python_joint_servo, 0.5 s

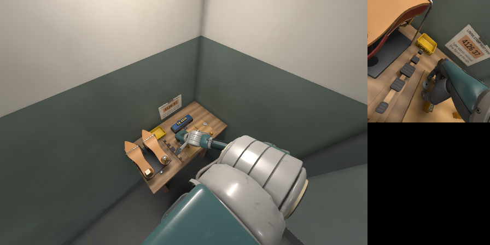R joints -19 43 -15 105 13 -40 34, 384 -276 823, 0 0 -100, 100 0 0, 21, tips 15 22 124, 15 72 125, 6 43 74, -10 41 66, -22 39 60. Torso joints 871. Base. Head -42 55. Camera 103 -53 1581, 43 -38 -82, -67 -74 0
arm.servo_j([-0.334, 0.746, -0.262, 1.834, 0.232, -0.703, 0.589])
arm.gripper.move(0.021)
arm.move_thumb(0.015, 0.022, 0.124)
arm.move_index(0.015, 0.072, 0.125)
arm.move_middle(0.006, 0.043, 0.074)
arm.move_ring(-0.010, 0.041, 0.066)
arm.move_little(-0.022, 0.039, 0.060)
torso.move(0.871)
base.move(0.000, 0.000, 0.000)
head.move(-0.734, 0.961)

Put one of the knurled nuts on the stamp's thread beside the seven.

arm.servo_j([-0.335, 0.746, -0.261, 1.837, 0.232, -0.705, 0.590])
arm.gripper.move(0.015)
arm.move_thumb(0.015, 0.025, 0.124)
arm.move_index(0.015, 0.068, 0.125)
arm.move_middle(0.006, 0.043, 0.073)
arm.move_ring(-0.010, 0.040, 0.066)
arm.move_little(-0.021, 0.038, 0.060)
